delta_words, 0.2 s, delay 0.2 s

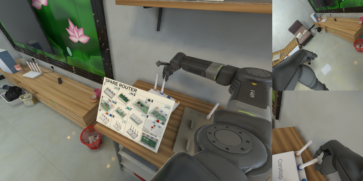R 217 461 663, 0 100 3, 0 -3 100, 4, tips 8 33 124, 22 60 126, 7 44 70, -9 40 63, -21 40 57. L -510 214 -121, 0 100 0, 76 0 -65, 96, tips 15 12 123, 21 -106 124, 4 -106 125, -13 -107 122, -28 -104 102. Base. Head -39 40. Camera 640, 1 66 75, 100 -1 0

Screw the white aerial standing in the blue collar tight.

R right 0 close 4t499509499i502490498m500500499r500500500l500500500 L right 0 B500500500
